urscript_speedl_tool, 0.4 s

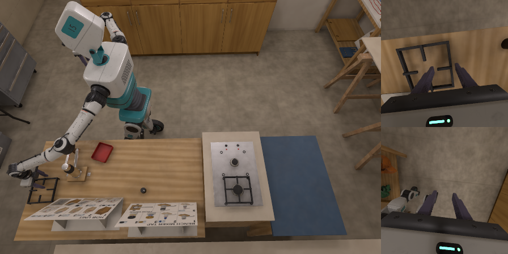R -853 1280 1281, 1 100 0, 3 0 100, 50. L -991 1413 353, 0 100 0, -6 0 100, 68. Base. Camera 2258, -1 88 47, 100 2 0

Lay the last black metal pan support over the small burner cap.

speedl(in_tool([0.000, 0.000, 0.000, 0.00, 0.00, 0.00]), a=5) # right
rq_move(154) # right
speedl(in_tool([-0.001, -0.001, 0.000, 0.00, 0.00, -0.02]), a=5) # left
rq_move(240) # left
set_base([0.000, 0.000, 0.000])
